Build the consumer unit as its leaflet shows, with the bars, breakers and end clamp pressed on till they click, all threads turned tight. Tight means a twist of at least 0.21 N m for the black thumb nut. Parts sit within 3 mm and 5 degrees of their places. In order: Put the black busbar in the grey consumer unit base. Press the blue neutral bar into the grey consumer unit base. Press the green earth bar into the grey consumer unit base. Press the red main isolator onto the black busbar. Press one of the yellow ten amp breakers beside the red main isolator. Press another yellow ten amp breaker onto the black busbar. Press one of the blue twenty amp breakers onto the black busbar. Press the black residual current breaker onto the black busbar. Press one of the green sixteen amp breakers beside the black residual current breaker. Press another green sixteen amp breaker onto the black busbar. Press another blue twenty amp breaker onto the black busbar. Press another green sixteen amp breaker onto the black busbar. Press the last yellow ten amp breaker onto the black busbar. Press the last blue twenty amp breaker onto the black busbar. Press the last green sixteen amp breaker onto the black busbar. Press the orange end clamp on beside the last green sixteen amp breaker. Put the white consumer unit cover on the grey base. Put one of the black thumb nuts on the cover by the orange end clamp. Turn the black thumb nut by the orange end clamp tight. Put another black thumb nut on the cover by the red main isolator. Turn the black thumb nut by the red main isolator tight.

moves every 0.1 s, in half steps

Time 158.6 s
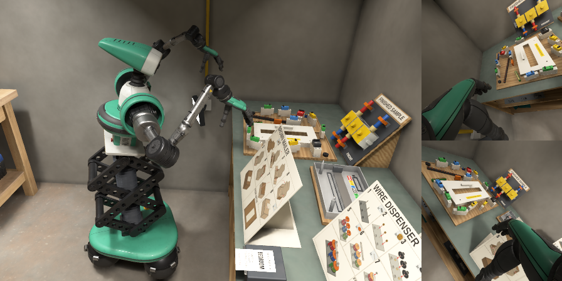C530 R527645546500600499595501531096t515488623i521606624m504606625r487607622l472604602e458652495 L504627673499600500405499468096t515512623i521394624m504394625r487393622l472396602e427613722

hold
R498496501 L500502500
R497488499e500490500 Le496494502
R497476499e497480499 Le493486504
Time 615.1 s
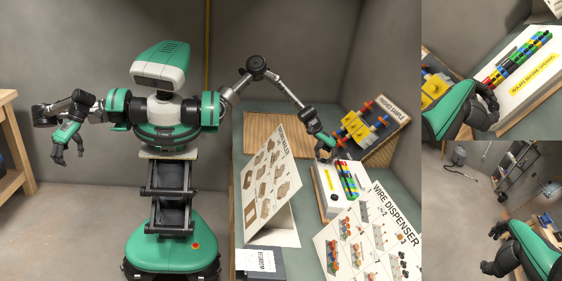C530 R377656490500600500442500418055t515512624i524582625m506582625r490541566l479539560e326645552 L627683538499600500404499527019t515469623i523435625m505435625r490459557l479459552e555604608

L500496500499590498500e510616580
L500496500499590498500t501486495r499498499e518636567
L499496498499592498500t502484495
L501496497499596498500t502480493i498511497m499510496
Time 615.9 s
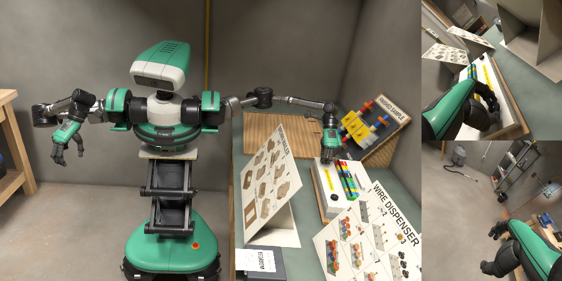C530 R377656490500600500442500418055t515512624i524582625m506582625r490541566l479539560e326645552 L628684539499600500518500598019t516470624i524436625m506436625r490457556l478458551e568642612

L502496495501612497500t501480493i499509497m500508497
L502496495501600497500t500481494m500507497
L500496496499574498500t500482494m500506497
L498496496500538500500t499483494i498509497
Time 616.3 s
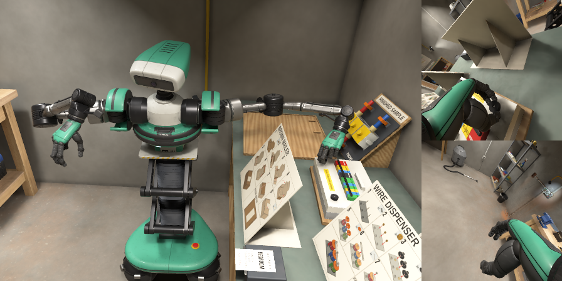C530 R377656490500600500442500418055t515512624i524582625m506582625r490541566l479539560e326645552 L628684538500600499571501570020t517471624i524436625m506436624r490457556l478458551e577643594

L498496496502512499500t499484495i498508498m500505498
hold
Lt499481494i498510497
Lt499489497i499505498m500503498
L499498498t500499500i500501500m500501500
Lt500501500i500499500m500499500
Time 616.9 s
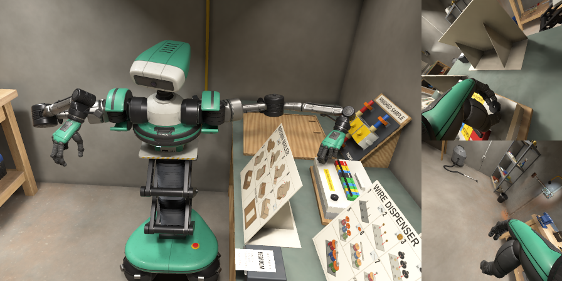C530 R377656490500600500442500418055t515512624i524582625m506582625r490541566l479539560e326645552 L628684538500600499573501569022t517473624i524435625m506436625r490457556l478458551e578643592

Lt500501500i500498500m500498500
Lt499501500i500497500m500497500
Lt499501499i500497500m500497500
Lt499506499i500493500m500492500r500501502l500501501
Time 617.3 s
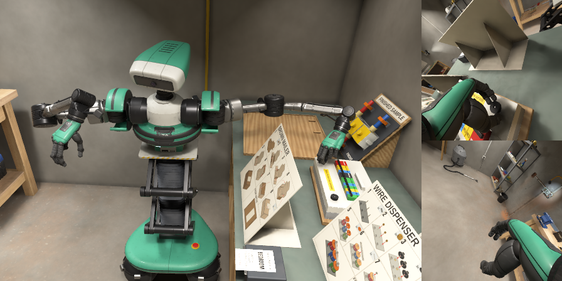C530 R377656490500600500442500418055t515512624i524582625m506582625r490541566l479539560e326645552 L628683538500600500573500569028t517475624i524432625m506433624r490457556l478458551e578643592

Lt498507500r500502506l501502505
Lt499505501i500495500m500494501r500501505l500501504
Lr500501503l500501503
Lr500500502l500500502
Lr500500502
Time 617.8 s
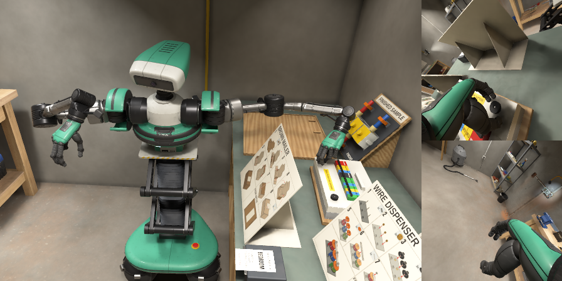C530 R377656490500600500442500418055t515512624i524582625m506582625r490541566l479539560e326645552 L628683538500600500573500569040t515481625i524426625m506426625r490459562l478460556e578643592

L500498500500486500500r500500502l501500502
L501498502501456502500r500500502
L497498504501422502500r500500502l500500502e467492584
L496496505501398502500r500500502l500500502
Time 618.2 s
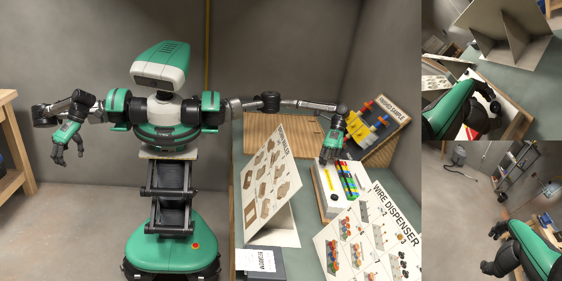C530 R377656490500600500442500418055t515512624i524582625m506582625r490541566l479539560e326645552 L628683538500600501543499590040t516481625i524426625m506426625r490459564l478460558e575643600

L496496505500384500500
L496496502498380501500r500501501
L496498500498384501500l501501500
L496498497498394501500
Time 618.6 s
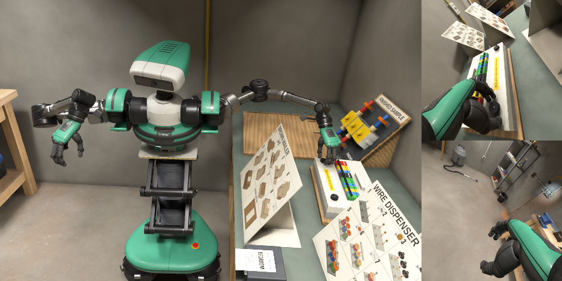C530 R377656490500600500442500418055t515512624i524582625m506582625r490541566l479539560e326645552 L628683539499600501464499593040t516481625i524426625m506426625r490460566l479461559e563635618

L497498499500402500500
L499498498500408500500
L499500498498412501500
L498500496498414501500e486406446
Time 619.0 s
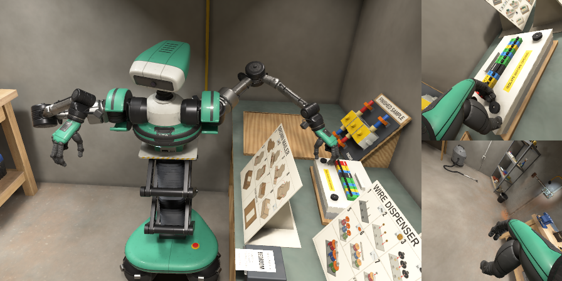C530 R377656490500600500442500418055t515512624i524582625m506582625r490541566l479539560e326645552 L627683538500600500416500554040t516481625i524426625m506426625r490460566l479461559e556614616

L497502499499410503500e505456457
L500500500501404502500e523494466
L502498499500396500500
L502498499500388500500
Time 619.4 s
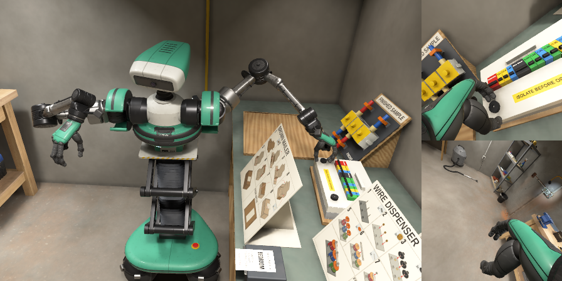C530 R377656490500600500442500418055t515512624i524582625m506582625r490541566l479539560e326645552 L627682538500600500401500489040t516481625i524426625m506426625r490460566l479461559e559608607

L502500499501382502500
L502502499501380502500
L502502499502378504500
L500502500500378504500e547538411
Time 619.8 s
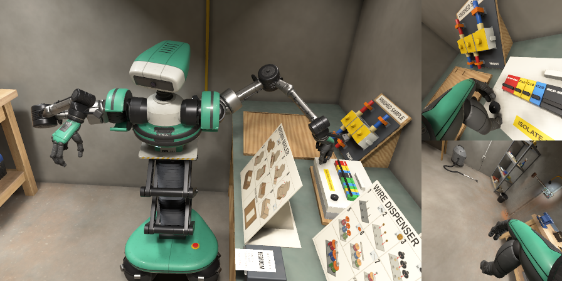C530 R377656490500600500442500418055t515512624i524582625m506582625r490541566l479539560e326645552 L628682538501600500442500419040t516481625i524426625m506426625r490460566l479461559e568609589

L499502498500378504500
L497502499500380504500e528534414
L497504499502388504500e513514410
L500502500501402502500e503502418
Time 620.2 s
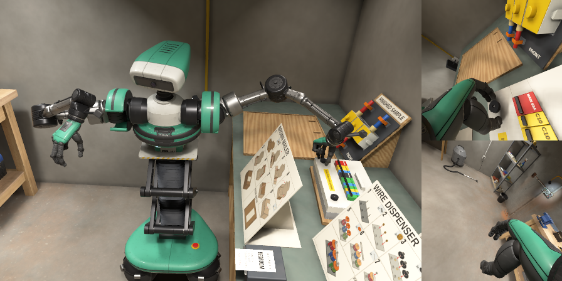C530 R377656490500600500442500418055t515512624i524582625m506582625r490541566l479539560e326645552 L628683538500600500519500402040t516481625i524426625m506426625r490460566l479461559e574615572

L500500500500434500500e501504445
L501498502500470500500
hold
hold
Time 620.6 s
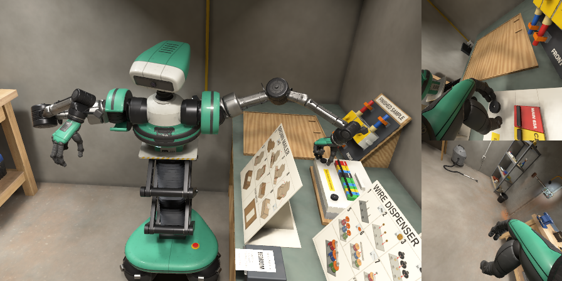C530 R377656490500600500442500418055t515512624i524582625m506582625r490541566l479539560e326645552 L628683538500600500539500408040t516481625i524426625m506426625r490460566l479461559e574616565

L500500500t499499500m500501500
Lt499493500i500506500m500505500e497494495
L500498500t500494500i500510500
Lt500495500i500505500m500505500
L499498503500504500500t500495500i500505500m500505500
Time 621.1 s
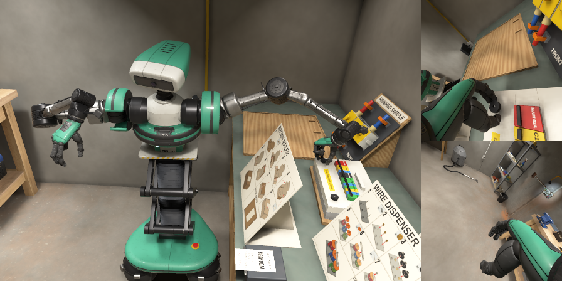C530 R377656490500600500442500418055t515512624i524582625m506582625r490541566l479539560e326645552 L628682538500600500539500408029t515475625i524433626m506431625r490460566l479461559e574615564

L501500502500532500500t500495500i500500499m500505500
L500500500499566498500t500494498i500504499m500503499
L499500498499594498500t502483495i499509498m499507497r500499498l500499498e470440533
L498500501499608498500t502478492i498513497m499510495r500500497l501500497
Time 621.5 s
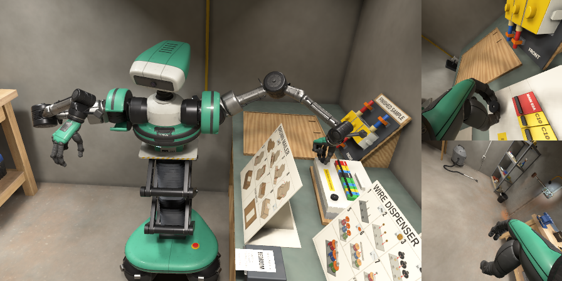C530 R377656490500600500442500418055t515512624i524582625m506582625r490541566l479539560e326645552 L628683538500600500501500400021t516470624i524435625m506434625r490460565l479461559e570608568

L499498503499614498500t502474490i498514496m499513494l501500497
L499500503499616498500t502473489i498515495m500514494r500500497l501500497
L499500503499618498500t502471488i498517494m500515494r500500497
L498498501499618498500t501473489i498515495m500513495l500500498
